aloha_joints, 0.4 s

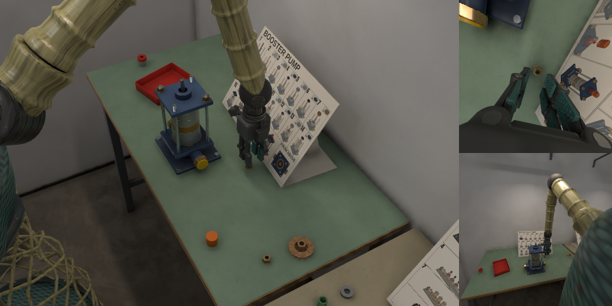R joints 139 34 -40 115 21 -16 66, 431 -677 64, 0 1 -100, 69 -73 -1, 30. Torso joints 705. Base. Camera -584 -813 1112, 69 14 -71, 20 -98 0
[2.424, 0.591, -0.694, 1.999, 0.371, -0.276, 1.154, 0.27, 0.705, 0.000, 0.000, 0.000]

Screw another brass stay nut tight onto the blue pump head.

[2.367, 0.619, -0.643, 1.976, 0.381, -0.243, 1.158, 0.30, 0.705, 0.000, 0.000, 0.000]
